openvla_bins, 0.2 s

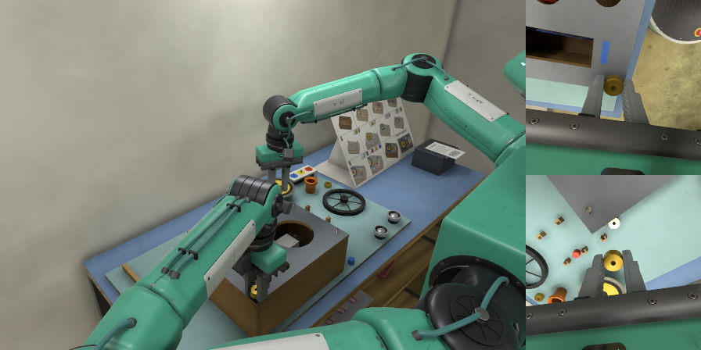R 41 32 1031, 0 86 52, -94 17 -30, 23. L -13 218 744, 0 86 51, 69 37 -62, 23. Base. Camera 716, 0 -86 -51

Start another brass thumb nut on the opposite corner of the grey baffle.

144 127 104 129 106 114 0 128 128 128 128 128 128 0 128 128 128
